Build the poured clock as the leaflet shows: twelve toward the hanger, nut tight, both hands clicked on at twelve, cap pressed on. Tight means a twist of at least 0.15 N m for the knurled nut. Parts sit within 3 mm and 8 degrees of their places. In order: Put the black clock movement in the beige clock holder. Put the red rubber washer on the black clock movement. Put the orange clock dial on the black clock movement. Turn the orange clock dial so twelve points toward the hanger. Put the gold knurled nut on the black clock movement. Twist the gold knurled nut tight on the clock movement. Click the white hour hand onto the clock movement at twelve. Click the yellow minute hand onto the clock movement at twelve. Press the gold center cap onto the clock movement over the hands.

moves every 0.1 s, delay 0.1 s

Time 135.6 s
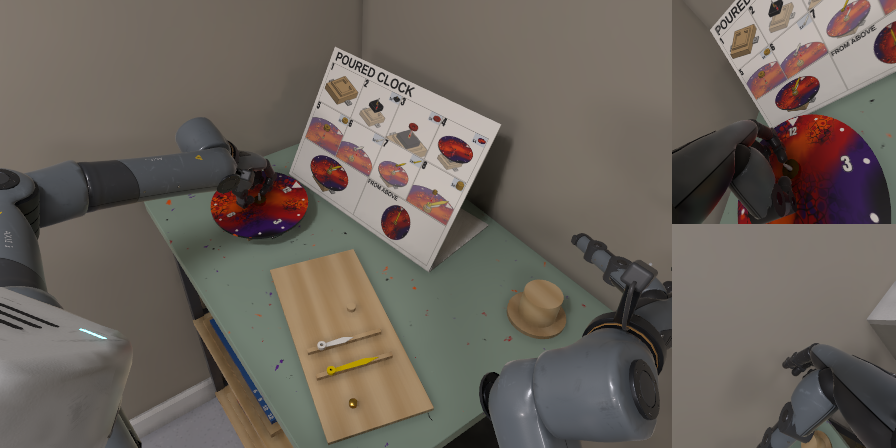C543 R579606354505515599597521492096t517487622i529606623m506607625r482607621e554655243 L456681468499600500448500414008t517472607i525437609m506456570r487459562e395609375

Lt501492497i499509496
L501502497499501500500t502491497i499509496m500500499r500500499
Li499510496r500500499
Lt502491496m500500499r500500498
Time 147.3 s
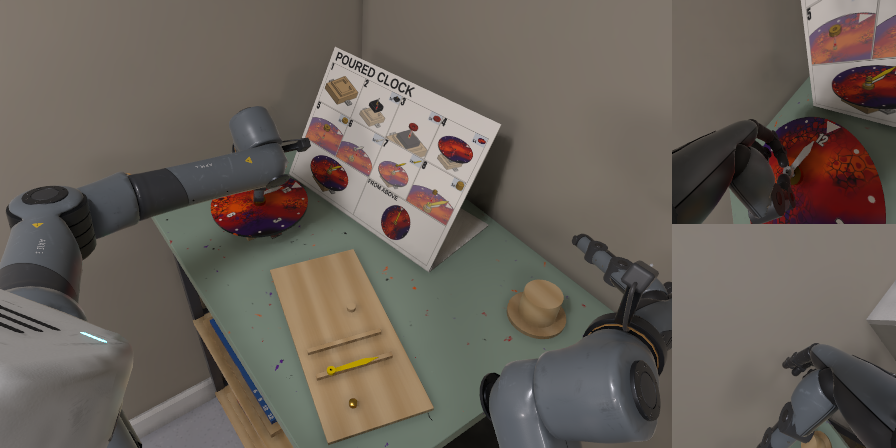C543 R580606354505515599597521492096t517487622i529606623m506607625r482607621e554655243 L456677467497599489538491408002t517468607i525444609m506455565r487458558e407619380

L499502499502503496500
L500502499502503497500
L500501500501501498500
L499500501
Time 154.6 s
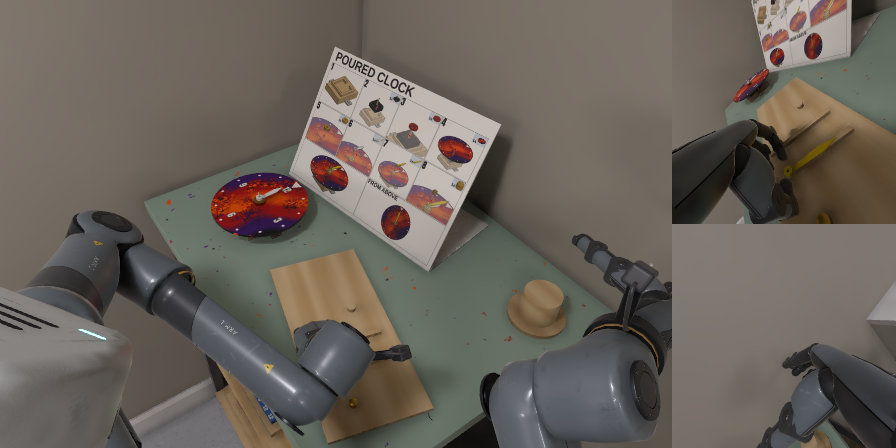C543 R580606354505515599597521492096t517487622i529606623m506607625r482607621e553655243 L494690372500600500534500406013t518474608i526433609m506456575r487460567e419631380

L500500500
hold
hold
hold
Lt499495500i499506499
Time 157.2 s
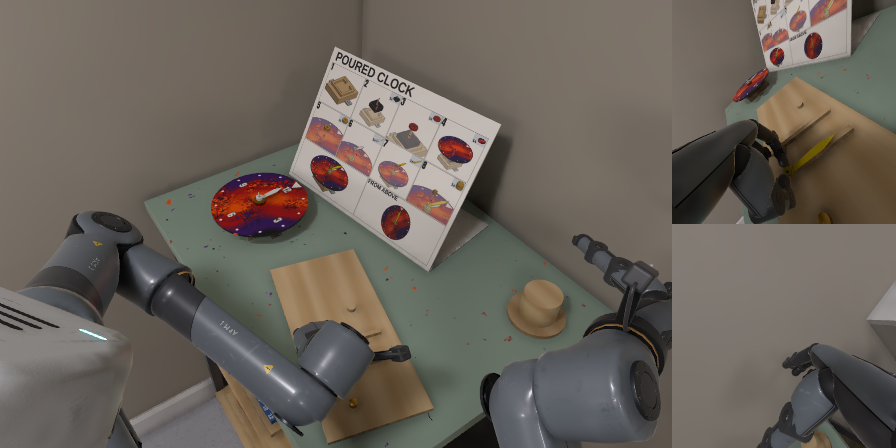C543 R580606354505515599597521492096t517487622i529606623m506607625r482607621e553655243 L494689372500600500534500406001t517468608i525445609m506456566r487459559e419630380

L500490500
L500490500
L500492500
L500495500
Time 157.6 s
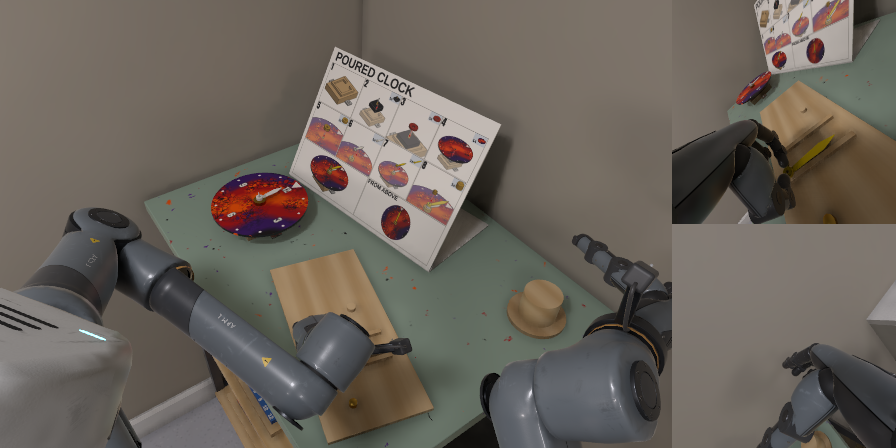C543 R580606354505515599597521492096t517487622i529606623m506607625r482607621e553655243 L494685371500600500534500406001t517468608i525445609m506456566r487458558e419629380

hold
L500500500
hold
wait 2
L495494514499499500500e491486503
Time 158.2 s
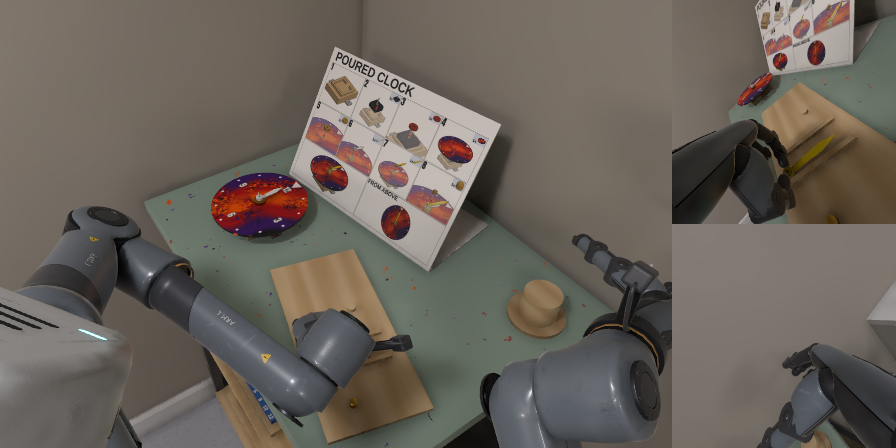C543 R580606354505515599597521492096t517487622i529606623m506607625r482607621e553655243 L494683372500600500534500406001t517468608i525445609m506456565r487458558e419629380

L489487529499498500500
L484481540498497500500
L482480545498496500500
L481480549498496500500
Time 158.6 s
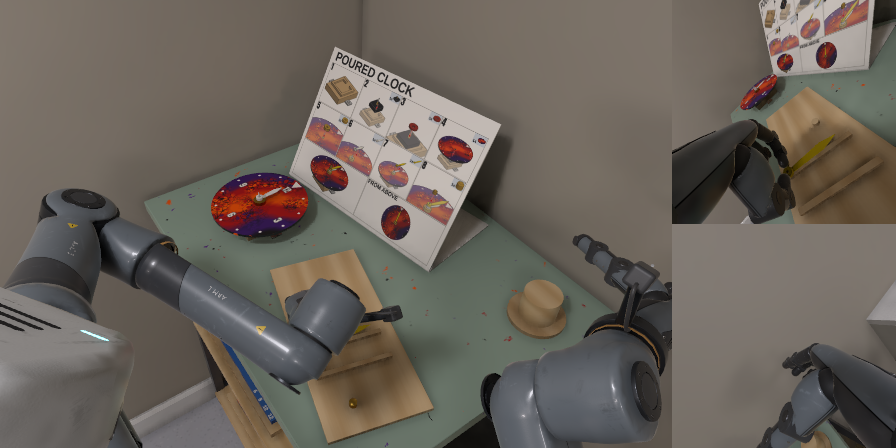C543 R580606354505515599597521492096t517487622i529606623m506607625r482607621e553655243 L490679382500600498536498407001t517468608i525445609m506456565r487458558e412620381

L481482550498496500500
L481486550498496500500e482467495
L481490551498496500500e487472495
L480492552499496500500
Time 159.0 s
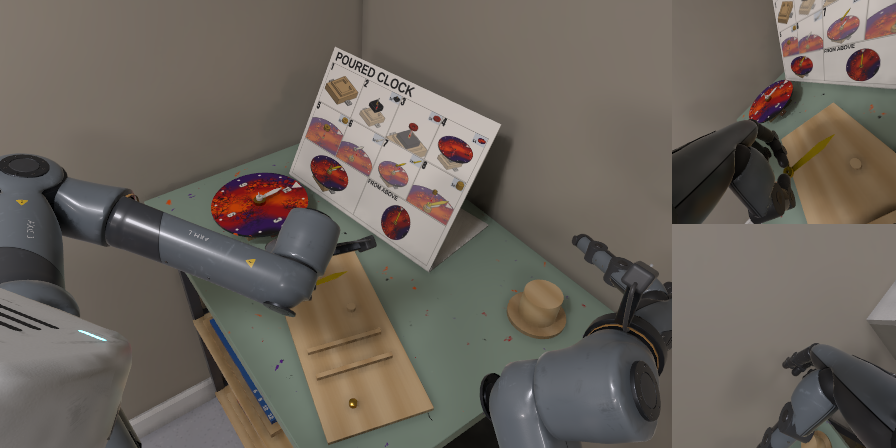C543 R580606354505515599597521492096t517487622i529606623m506607625r482607621e554655243 L481671403500600495542495409001t517468608i525445609m506456565r487458558e402605379

L480493552499496500500
L480497551498496500500
L480499551498495500500
L480500551499496500500
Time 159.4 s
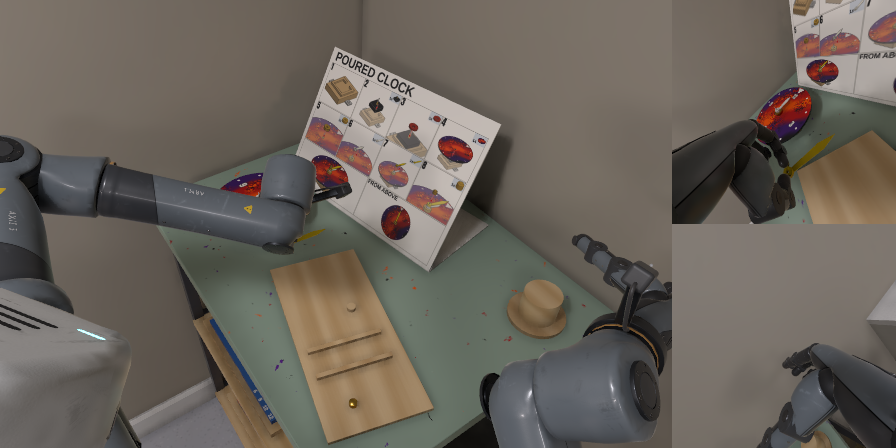C543 R579606354505515599597521492096t517487622i529606623m506607625r482607621e553655243 L474669422500600492546493412001t517468608i525445609m506456565r487458558e399599378

L480500552499496500500
L480501551499496500500
L482503549499496501500
L483506543499497501500
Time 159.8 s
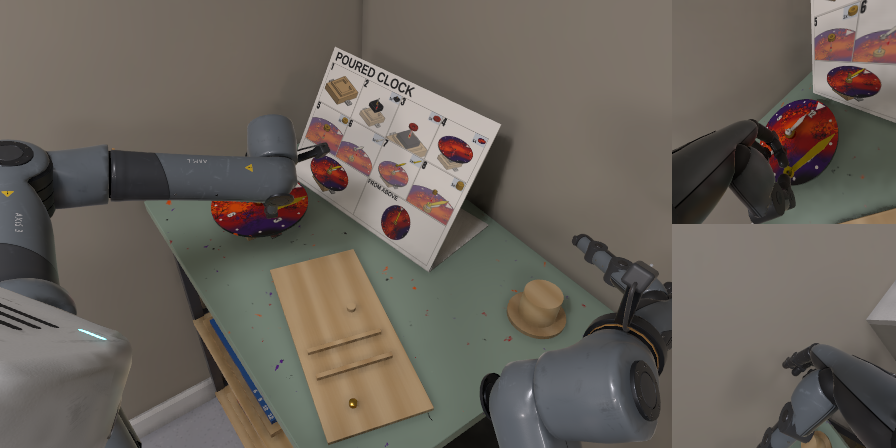C543 R580606354505515599597521492096t517487622i529606623m506607625r482607621e553655243 L464669447502599488552489416001t517468608i525445609m506456565r487458558e402602379

L486508537499497501500
L489508529
L493506521500498500500
L496503511
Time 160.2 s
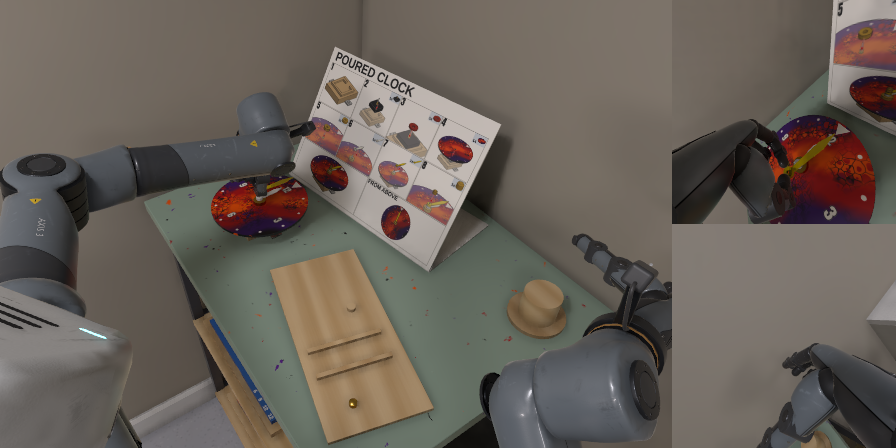C543 R580606354505516599597521492096t517487622i529606623m506607625r482607621e553655243 L457671463501599485556487418001t517468608i525445609m506456565r487458558e409609382

L499501503
hold
hold
L500500500
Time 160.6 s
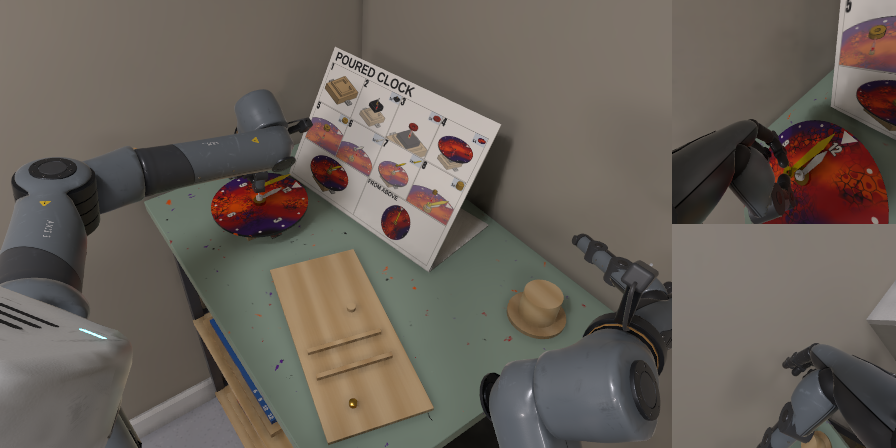C543 R580606354505515599597521492096t517487622i529606623m506607625r482607621e553655243 L456672466502599485557487419001t517468608i525445609m506456565r487458558e411610382

hold
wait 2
L501502500501500501500
L502504500502500502500
L503505500502500502500
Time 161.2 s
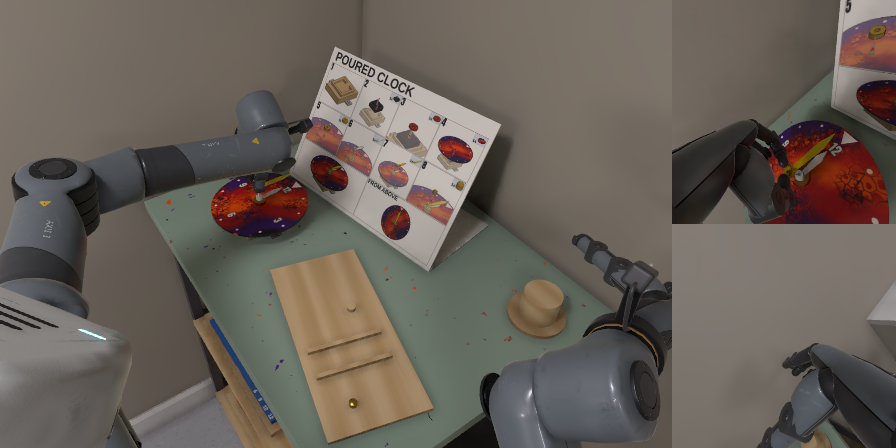C543 R579606354505515599597521492096t517487622i529606623m506607625r482607621e553655243 L456673466501599486557488419001t517468608i525445609m506456565r487458558e411611382

L502505500502500502500
L501505499
L500505499
hold
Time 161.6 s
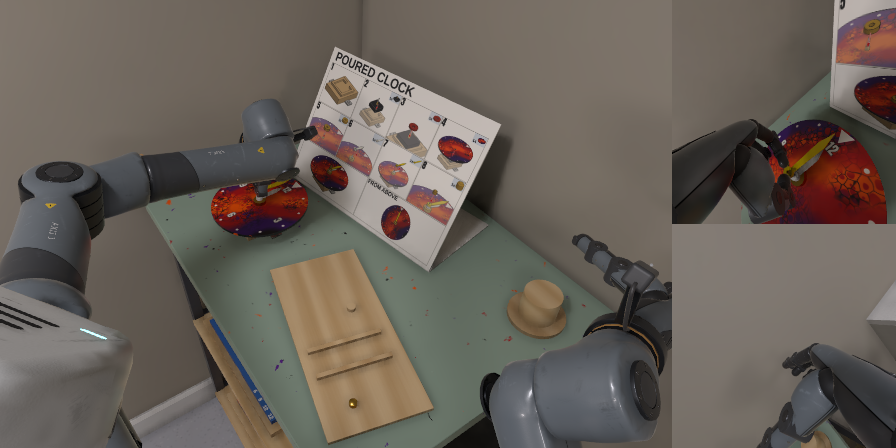C543 R580606354505515599597521492096t517487622i529606623m506607625r482607621e553655243 L456675466498599488558491419001t517468608i525445609m506456565r487458558e412612383

hold
L500500500
hold
hold
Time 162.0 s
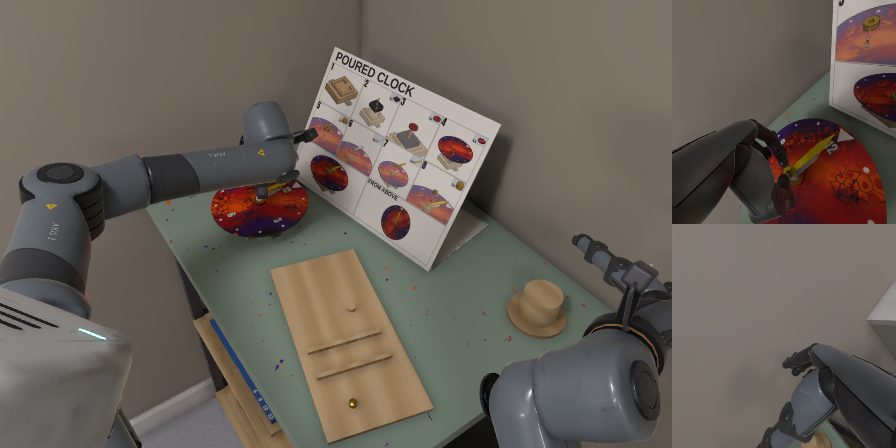C543 R580606354505515599597521492096t517487622i529606623m506607625r482607621e553655243 L456676466498599488558491419001t517468608i525445609m506456565r487458558e412612383

L500500500499501498500e498495500
L500500500499502496500
L500500501
hold
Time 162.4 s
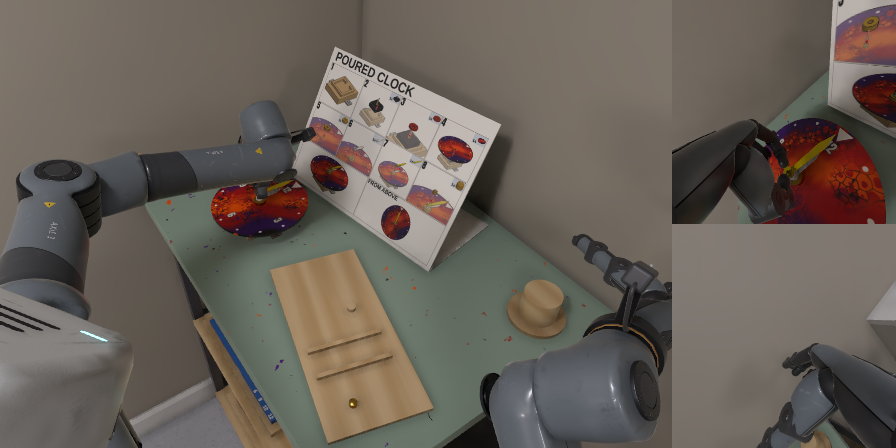C543 R580606354505515599597521492096t517487622i529606623m506607625r482607621e554655243 L456676466501599488556489418001t517468608i525445609m506456565r487458558e411611382

L499500500
L499500499
hold
L500500499
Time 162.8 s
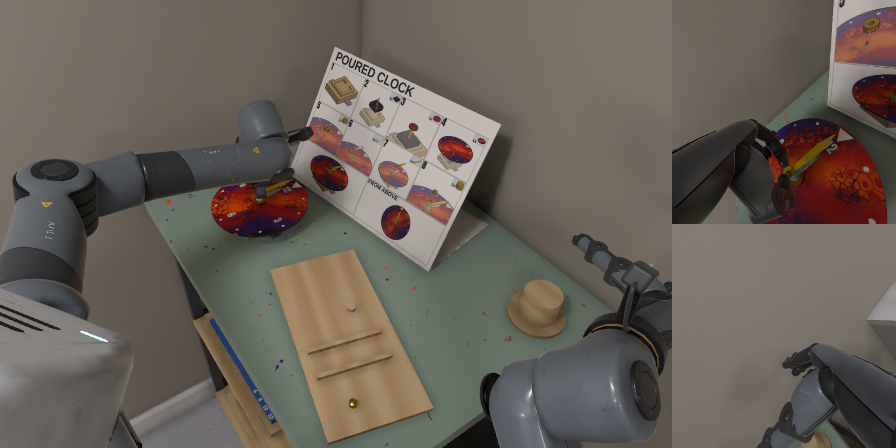C543 R580606354505515599597521492096t517487622i529606623m506607625r482607621e554655243 L456676467502599488556489418001t517468608i525445609m506456565r487458558e411611382

L501500499
hold
L501501500
L500502501
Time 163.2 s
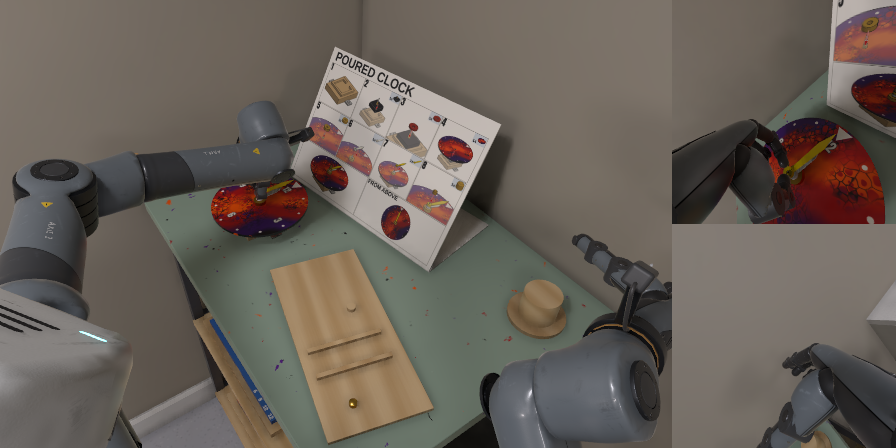C543 R580606354505515599597521492096t517487622i529606623m506607625r482607621e554655243 L456676466502599488556489418001t517468608i525445609m506456565r487458558e411611382

hold
hold
hold
hold
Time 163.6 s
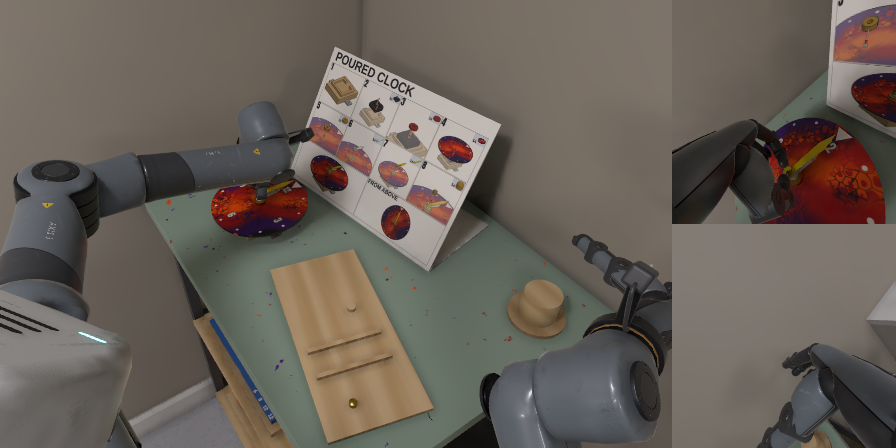C543 R579606354505515599597521492096t517487622i529606623m506607625r482607621e554655243 L456677466502599488556489418001t517468608i525445609m506456565r487458558e411611382

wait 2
L500501500499499500500
L500502500
L500503500t501495497i500503499
L500505500
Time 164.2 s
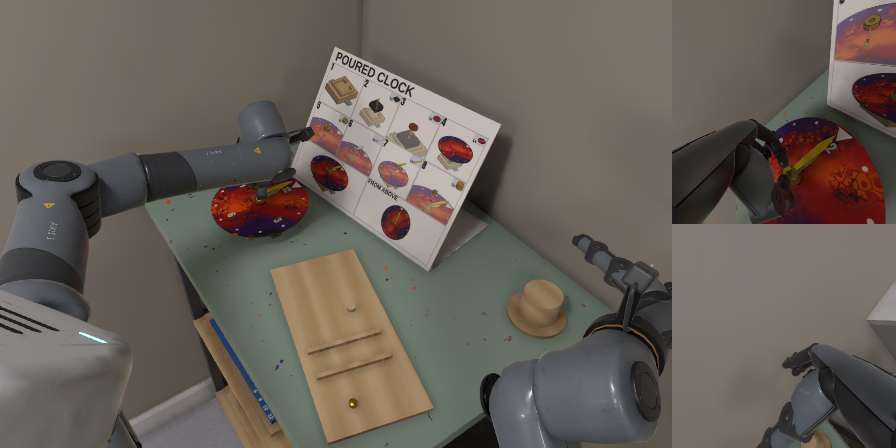C543 R580606354505515599597521492096t517487622i529606623m506607625r482607621e554655243 L456677466502599487556488418001t517468608i525445609m506456565r487458558e411611382

L500506500
L500505500
hold
L501499500
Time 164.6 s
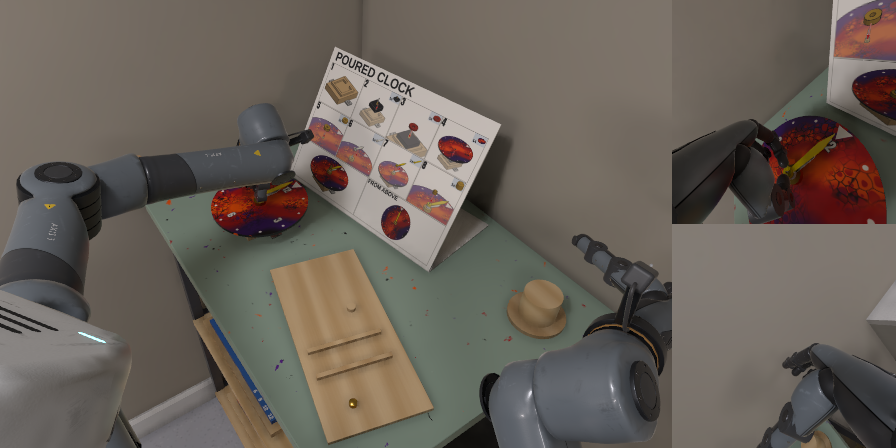C543 R579606354505515599597521492096t517487622i529606623m506607625r482607621e554655243 L456678466502599487556488418001t517468607i525445609m506456565r487458558e411612382

L501497500
L501496500
L500496500
hold
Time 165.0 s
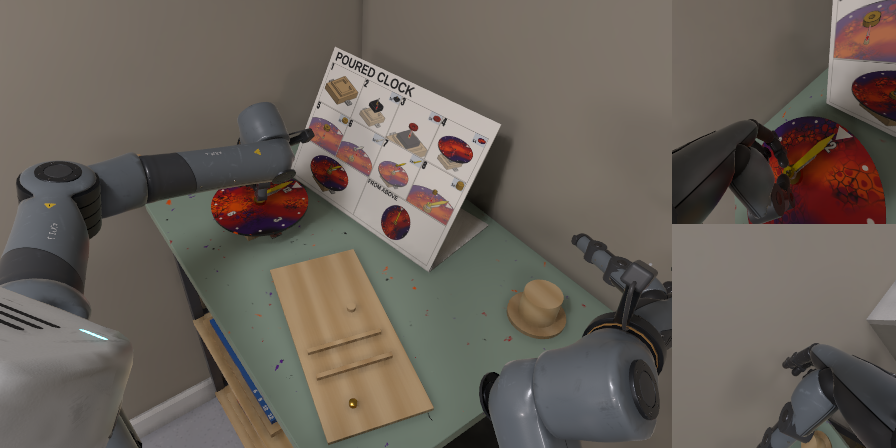C543 R579606354505516599597521492096t517487622i529606623m506607625r482607621e554655243 L456677466502599487556488418001t517468607i525444609m506456565r487458558e411612382

hold
L500498500
hold
hold
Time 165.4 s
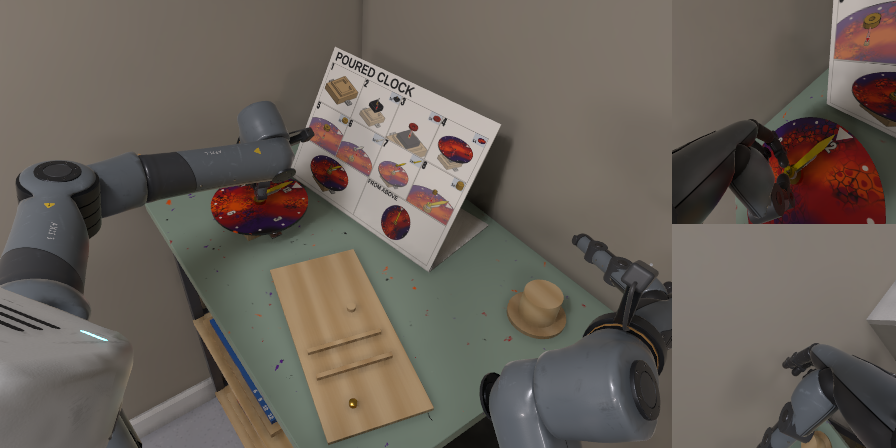C543 R580606354505515599597521492096t517487622i529606623m506607625r482607621e554655243 L456677467502599487556488418001t517468607i525444610m506456565r487458558e411612382

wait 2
L500500499t501498499i500502499
L500501499t500499500i500501500
Lt500501500i500499500
L501498498t500502500i500498500
